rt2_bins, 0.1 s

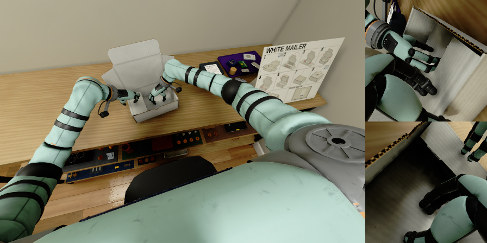R 526 -30 865, 0 0 -100, -4 100 0, 37, tips 13 14 104, 18 64 106, 3 64 106. L 509 98 930, 34 4 -94, -13 99 0, 39, tips 13 -3 105, 17 -49 105, 3 -59 106. Base. Head -17 58. Camera 88 -20 1416, 44 -16 -88, -30 -95 2

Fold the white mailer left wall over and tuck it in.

0 128 128 128 128 128 128 130 128 128 128 128 128 128 128 128 128 128 127 126 128 126 128 152 128 127 128 128 129 128 128 129 128 128 128 128 128 128
